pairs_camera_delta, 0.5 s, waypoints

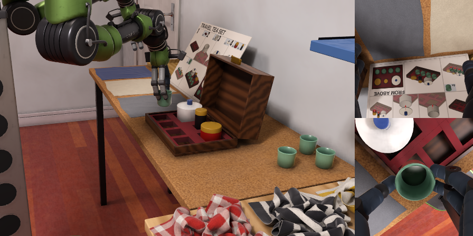R -41 -80 1266, 11 96 26, -24 28 -93, 40, tips 0 -28 145, 12 28 147, -12 28 147. L -149 -282 1490, 23 90 37, -10 -35 93, 126, tips 0 75 145, 12 -74 147, -12 -74 147. Base. Camera 1263, 3 -94 -35

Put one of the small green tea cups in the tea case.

R: position x=-9 y=+31 z=+11 rotation rx=+0.2 ry=-0.1 rz=+0.0 grip=-15 thumb thumb_x=+0 thumb_y=+11 thumb_z=-2 index index_x=+0 index_y=-9 index_z=-2 middle middle_x=+0 middle_y=-10 middle_z=-2
